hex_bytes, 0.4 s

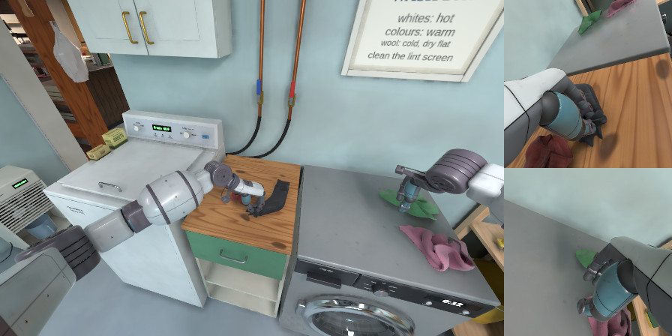R 529 512 474, -1 100 -1, 55 1 83, 36, tips 21 30 153, 30 86 154, 6 86 154. L 11 648 567, 8 100 3, -94 8 -32, 0, tips 21 -47 154, 30 -68 155, 5 -64 155. Base. Head 9 37. Camera 1521, 0 61 80, 100 0 0

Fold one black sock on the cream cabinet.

800800800800800800B238008008008008008008008008007FA7BD8038487F37FEFFF800800800800800800800800800800800800800800
